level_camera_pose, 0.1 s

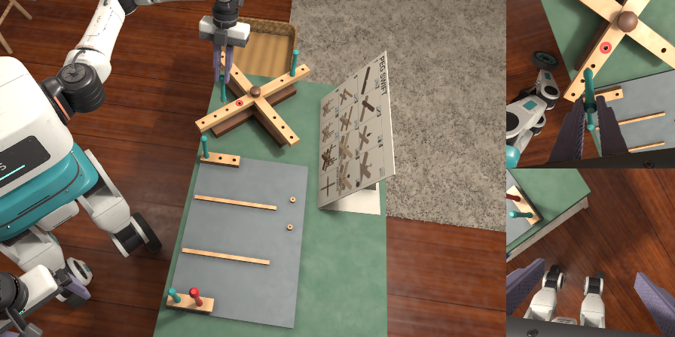R -371 843 124, 0 100 0, -78 0 -63, 128. L -69 930 800, -7 95 -30, 97 0 -25, 17. Base. Camera 1172, 2 88 47, 100 -2 0
R407711281500600500422500437128 L483732450493595470597500475017 B500500500

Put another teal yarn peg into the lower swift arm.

L484732463492595471596500472000
